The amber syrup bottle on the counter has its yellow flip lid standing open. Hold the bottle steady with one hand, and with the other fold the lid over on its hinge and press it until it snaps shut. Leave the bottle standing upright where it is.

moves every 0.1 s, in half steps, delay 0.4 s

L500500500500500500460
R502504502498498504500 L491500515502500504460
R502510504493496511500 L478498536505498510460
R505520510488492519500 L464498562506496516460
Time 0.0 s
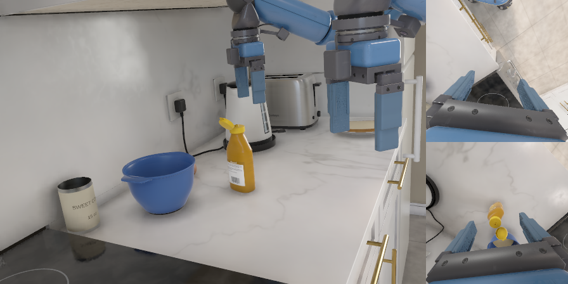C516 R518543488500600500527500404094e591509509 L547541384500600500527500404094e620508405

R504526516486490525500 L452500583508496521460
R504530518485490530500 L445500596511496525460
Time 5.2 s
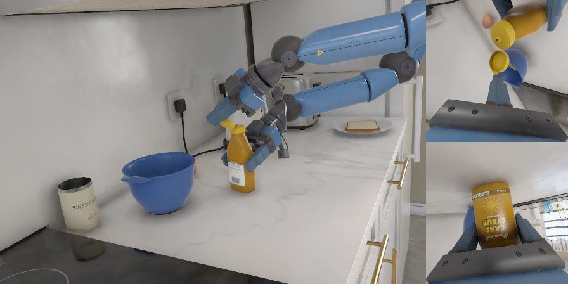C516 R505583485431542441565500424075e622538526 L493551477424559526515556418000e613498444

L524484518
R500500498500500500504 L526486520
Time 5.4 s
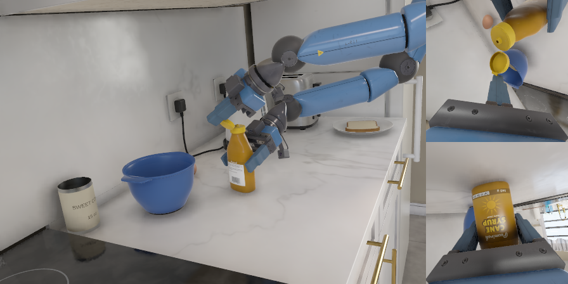C516 R505583485431542441565500424075e622538526 L494552479424559527514555418000e615500444

L526490521
L526494521
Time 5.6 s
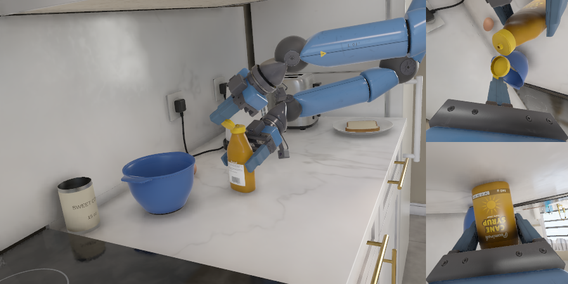C516 R505582485431542441565500424075e622538526 L496550480423559527513555418000e617505444

L526498521
L524504518
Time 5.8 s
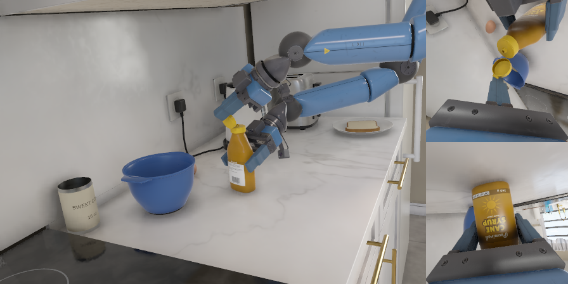C516 R505582485431542441565500424075e622538526 L499549483423559527513555418000e620509445

L522508516
L520508514
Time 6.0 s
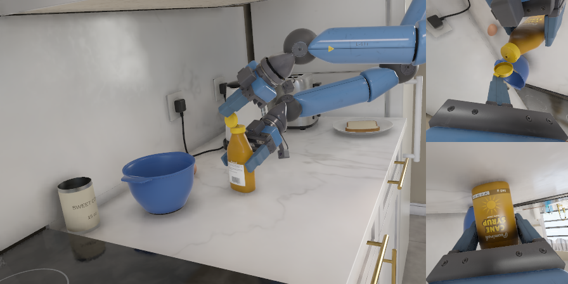C516 R504583485431542441565500424075e622538526 L502548485423559527513555418000e623512446

L515510513
L513516511
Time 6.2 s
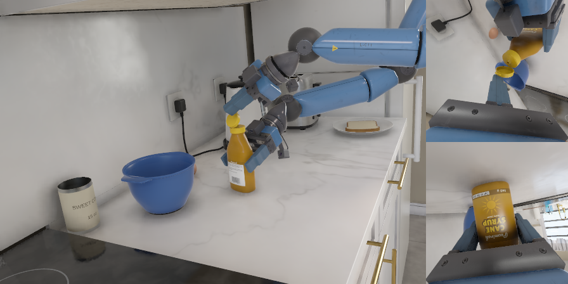C516 R504583485431542441565500424075e622538526 L504548487423559527513555418000e625514447

L509516507
L507516505
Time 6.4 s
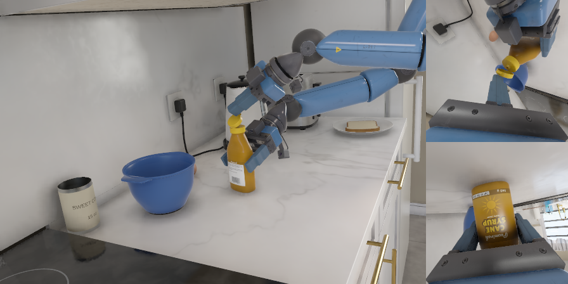C516 R504583485431542441565500424075e622538526 L506549489423559527513555418000e627516447

L504522502
L502530500
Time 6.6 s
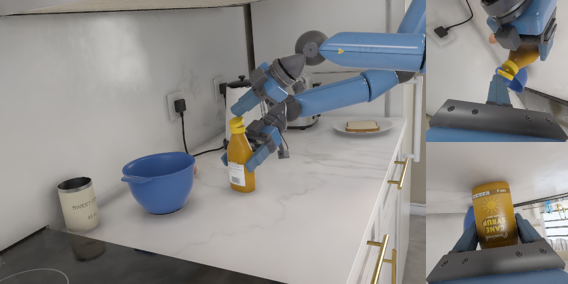C516 R504583485431542441565500424075e622538526 L508551490423559527513555418000e628517447

L502538500
R498500500 L496500500500500500510
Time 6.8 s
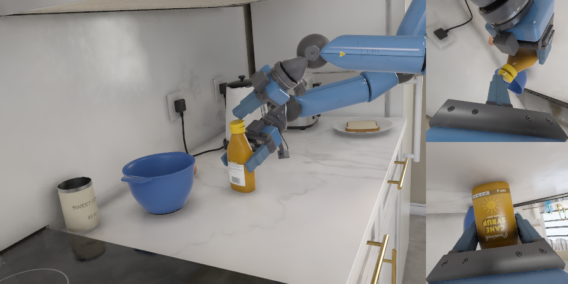C516 R504583485431542441565500424075e622538526 L508552490423558527513555418000e629518448

L496498500500500500505
hold
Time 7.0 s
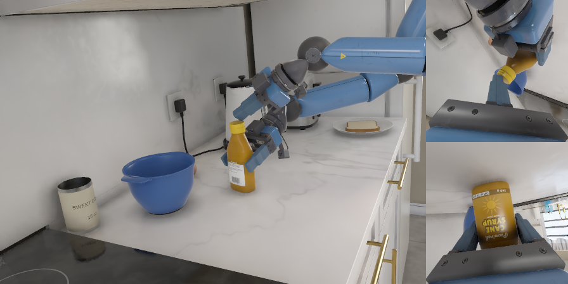C516 R505583485431542441565500424075e622538526 L509553490423557527513556418000e630519447

hold
R500500502
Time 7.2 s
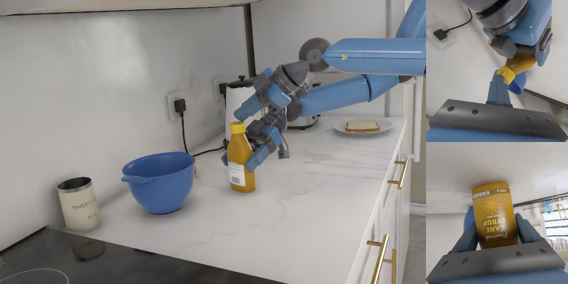C516 R504583485431542441565500424075e622537526 L509553490422557527513556418000e629518447

L500496500
L500476500
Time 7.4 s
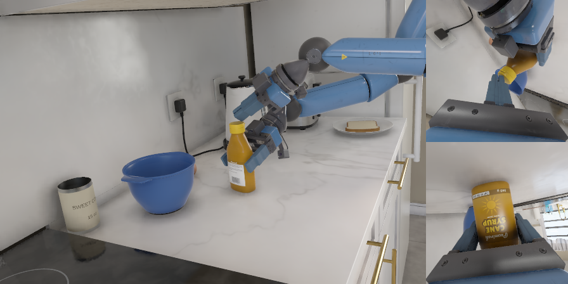C516 R504582485431542441565500424075e622537526 L508553491422557527513556418004e629518448

L498456500
L498456500
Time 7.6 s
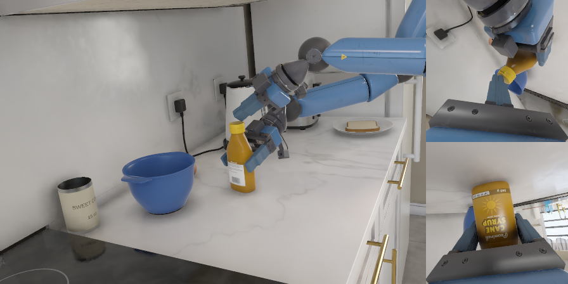C516 R504582485431542441565500424075e622537526 L509553490423557527513556418000e629518448

L500470500
L500486500
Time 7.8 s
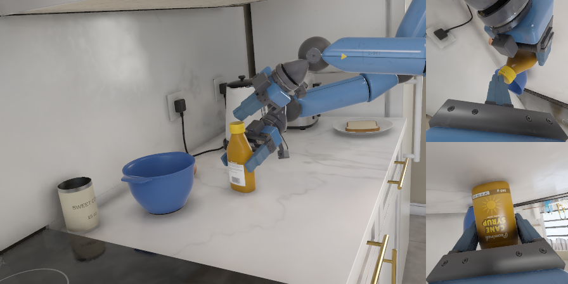C516 R504582485431542441565500424075e622538526 L509551490423557527513556418000e629518448

hold
hold
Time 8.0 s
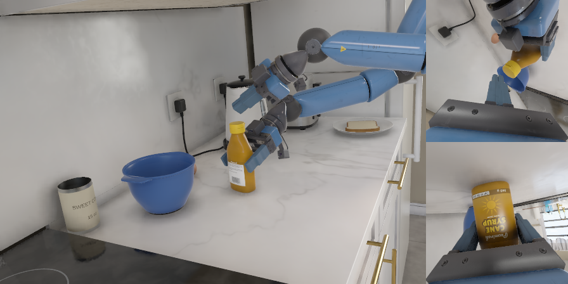C516 R504583485431542441565500424075e622538526 L508546490423557527513556418000e629518448

R500500500500500500519 L500498500500500500540
L500490500500500500540
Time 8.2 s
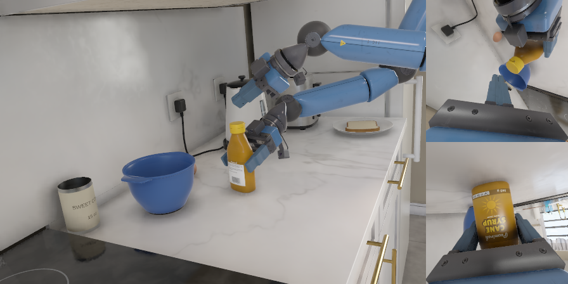C516 R504583485431542441565500424075e622538526 L508544490423557527513556418000e629518448

L502482500500500500540
L506472499500500500540
L512464497500500500540
